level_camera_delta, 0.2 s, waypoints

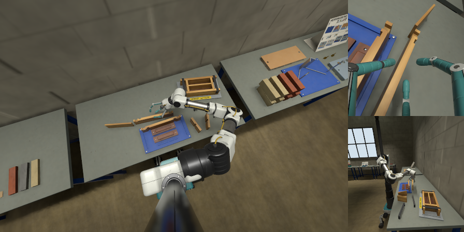R -166 1043 425, -69 70 -18, -25 0 97, 50, tips 0 -32 200, 27 16 200, -27 16 200. Base. Camera 1155, 0 93 36, 100 0 0

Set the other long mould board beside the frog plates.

R490540500500500500501t500500500i501500500m499500500 B500500500
